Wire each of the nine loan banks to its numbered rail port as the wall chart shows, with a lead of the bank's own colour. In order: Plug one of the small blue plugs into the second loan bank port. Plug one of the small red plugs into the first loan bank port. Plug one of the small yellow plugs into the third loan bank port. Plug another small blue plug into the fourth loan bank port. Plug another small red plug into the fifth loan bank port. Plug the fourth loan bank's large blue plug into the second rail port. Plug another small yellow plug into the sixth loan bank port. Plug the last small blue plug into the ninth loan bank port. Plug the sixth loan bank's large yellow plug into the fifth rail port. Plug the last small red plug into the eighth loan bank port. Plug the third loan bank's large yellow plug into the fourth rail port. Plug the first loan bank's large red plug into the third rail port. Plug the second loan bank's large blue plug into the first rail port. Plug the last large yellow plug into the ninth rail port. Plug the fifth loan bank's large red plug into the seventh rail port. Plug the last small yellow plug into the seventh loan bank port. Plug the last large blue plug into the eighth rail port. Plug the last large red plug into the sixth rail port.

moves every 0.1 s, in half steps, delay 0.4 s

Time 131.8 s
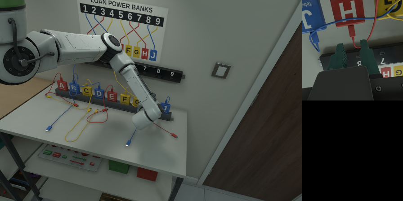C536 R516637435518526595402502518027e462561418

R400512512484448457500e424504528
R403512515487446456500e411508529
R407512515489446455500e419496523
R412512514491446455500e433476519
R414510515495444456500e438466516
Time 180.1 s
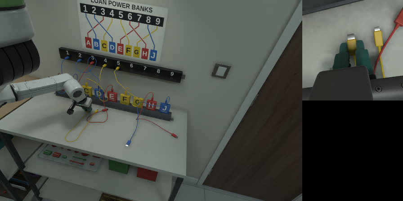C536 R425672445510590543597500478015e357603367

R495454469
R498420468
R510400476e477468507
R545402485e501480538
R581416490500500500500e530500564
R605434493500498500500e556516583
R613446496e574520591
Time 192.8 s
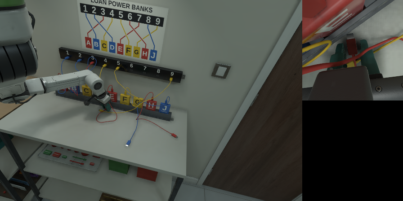C536 R452671452520594528581500442027e373605388

hold
hold
hold
hold
hold
hold
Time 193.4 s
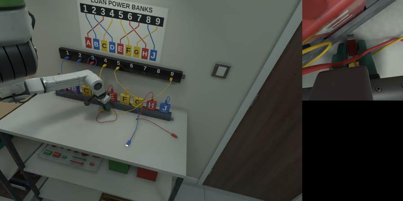C536 R452672453520594528581500442017e373604388

hold
R495484475
R490466451
R489436436501496498500
R493412437503490499500
R508392456503486499500
R526382479504484499500e506476535
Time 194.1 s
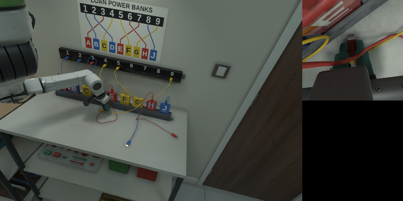C536 R451669449520594528581500442015e372604387

R552386495504482499500e534476565
R572394504504482499500e560480582
R587404509505482497500e583482589
R596412514507480498500e595476591
R602420524507480498500e608470589
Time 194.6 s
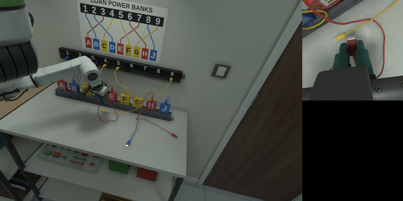C536 R453644438518593533587501451015e366601385

R602430534508482496500e609462581
R600448557508482496500e603460566
R594466576508484496500e601462551
R584484592506486495500e587466538
R569496599506488495500e573468529
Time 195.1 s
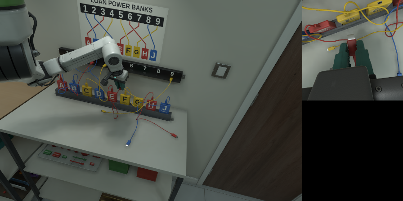C536 R477620442512591540594502467015e388594407

R547500590505492497500
R525500573
R508500542
hold
hold
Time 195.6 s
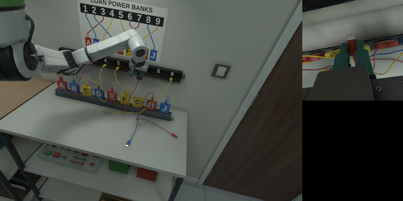C536 R499615463509589545598500480015e414584420

hold
hold
R500500500
R501500503
R505500512502500501500
